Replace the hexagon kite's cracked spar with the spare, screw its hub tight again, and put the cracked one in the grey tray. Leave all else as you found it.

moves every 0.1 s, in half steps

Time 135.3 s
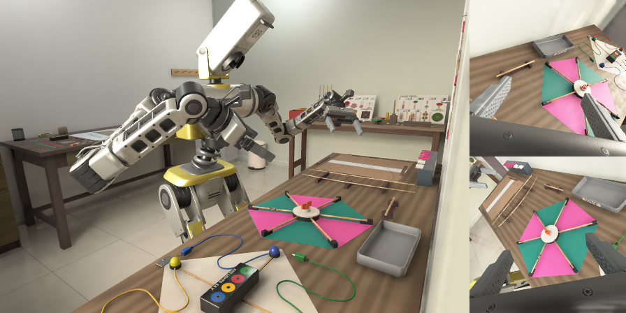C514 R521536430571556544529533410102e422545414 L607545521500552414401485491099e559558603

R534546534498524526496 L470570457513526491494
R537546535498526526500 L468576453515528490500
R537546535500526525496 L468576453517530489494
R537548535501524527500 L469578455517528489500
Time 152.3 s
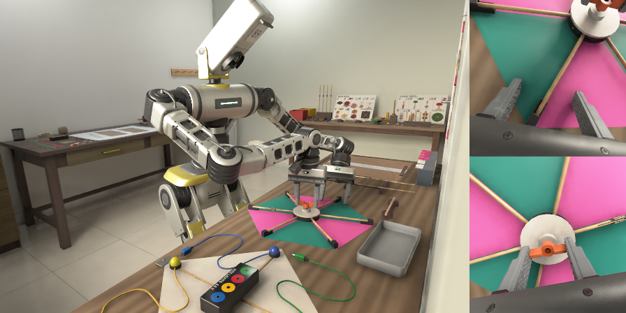C514 R558594469500600500410500543047e496548434 L587602492470580448414500551072e577559587

R500502500500472500500
R500502500500448500500
R500502500500424500500
R502502499500410500500
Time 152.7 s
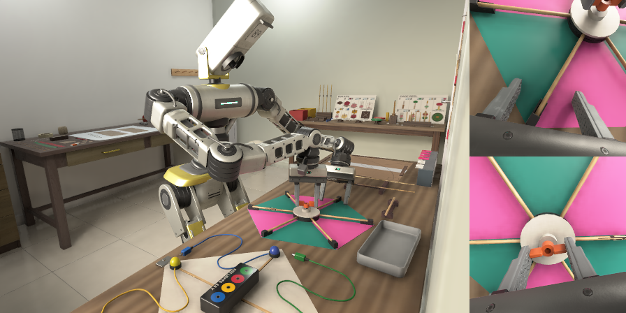C514 R558594469500600500400500509047e497546432 L587602492470580448414500551072e577559587

R501502502500404500500
R501502502500404500500
R501502502500406500500
R500502500500406500500
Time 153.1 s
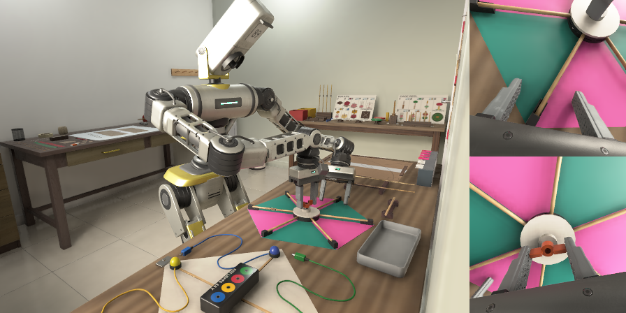C514 R559594470500600500418500442047e498541431 L587602492470580448414500551072e577559587

R500500500500406500500
R502500499500406500500
R502500499500404500500
R503500501501416502500
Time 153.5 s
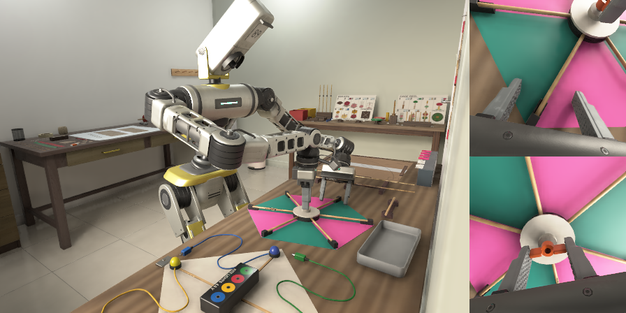C514 R558594470500600500466500406047e498537429 L587602492470580448414500551072e577559587

R502502499498436501500
R502498499500458500500
R502490499
R502484499
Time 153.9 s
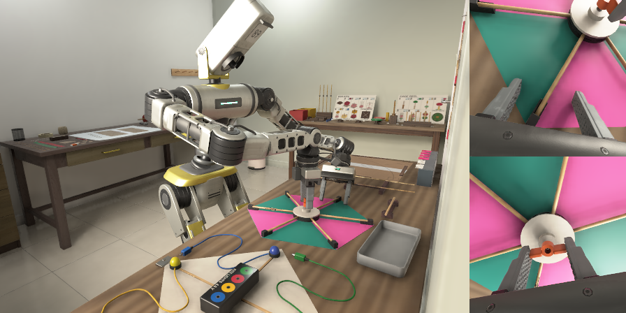C514 R558593470500600500508500400047e499535429 L587602492470580448414500551072e577559587

R503484501
R503488501
hold
hold
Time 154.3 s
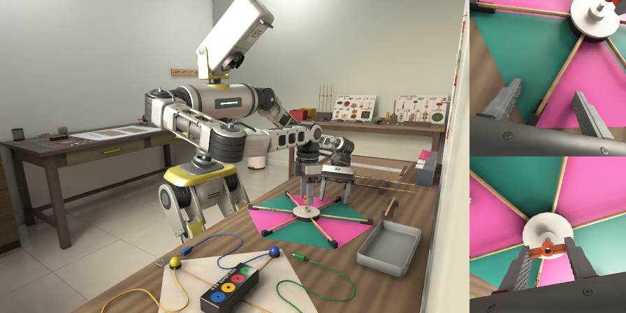C514 R559590470500600500508500400047e499534428 L587602492470580448414500551072e577559587

hold
R498502488
R492500472500504500500
R484500452500508500500
